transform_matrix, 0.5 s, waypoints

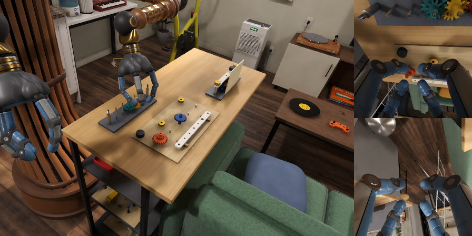R 612 -436 249, 54 -19 -82, 84 23 49, 49, tips 0 -35 179, 34 0 179, 0 34 179, -34 0 179. L 605 -8 135, 39 -18 -90, -55 74 -39, 32, tips 0 26 179, 26 0 179, 0 -25 179, -25 1 178. Camera 1039 -658 703, -30 71 -64, 88 47 11
right matrix: -0.096 0.837 0.538 0.612 0.952 0.235 -0.194 -0.436 -0.289 0.494 -0.820 0.249; gripper: 0.049; thumb: 0.000 -0.035 0.179; index: 0.034 0.000 0.179; middle: 0.000 0.034 0.179; ring: -0.034 0.000 0.179
left matrix: -0.738 -0.550 0.391 0.605 -0.647 0.740 -0.181 -0.008 -0.190 -0.387 -0.902 0.135; gripper: 0.032; thumb: 0.000 0.026 0.179; index: 0.026 0.000 0.179; middle: 0.000 -0.025 0.179; ring: -0.025 0.001 0.178

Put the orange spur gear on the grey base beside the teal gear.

right matrix: -0.096 0.838 0.538 0.612 0.952 0.235 -0.195 -0.436 -0.289 0.493 -0.820 0.248
left matrix: -0.753 -0.655 0.066 0.722 -0.657 0.753 -0.026 -0.057 -0.033 -0.063 -0.998 0.103; thumb: 0.000 0.026 0.178; index: 0.026 0.000 0.178; middle: 0.000 -0.026 0.179
